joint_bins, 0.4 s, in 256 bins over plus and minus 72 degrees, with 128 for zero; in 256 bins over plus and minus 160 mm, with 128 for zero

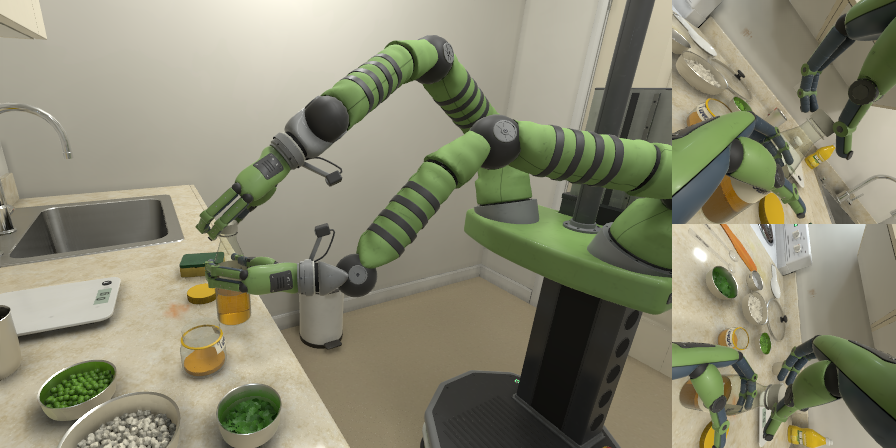R joints -20 54 -5 67 -73 23 13, 891 -91 188, 46 -49 -74, 74 67 2, 58, tips 15 4 146, 23 77 144, 6 77 143. L joints -39 87 -48 68 3 -46 114, 896 -124 98, 50 -86 -8, -87 -50 -4, 41, tips 15 -3 148, 24 -62 143, 6 -55 145. Torso joints 537. Camera 1000 531 408, -44 -83 -34, -89 46 2

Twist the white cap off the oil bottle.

127 133 129 118 134 142 129 124 128 128 128 128 128 128 128 128 128 128 128 128 128 128 128 128 55 128 128 128 128 128 128 128 128 128 128
